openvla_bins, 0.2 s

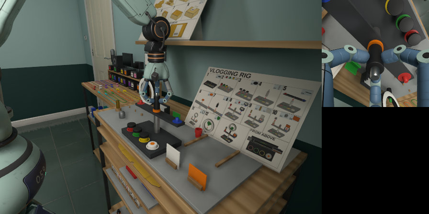R -16 -19 654, 0 93 37, -85 -19 49, 20, tips 0 -18 132, 15 8 132, -15 9 132. Base. Camera 1195, 1 -94 -35

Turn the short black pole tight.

128 128 128 127 206 160 9 128 129 127 126 127 126 130 127 126 128 128 128
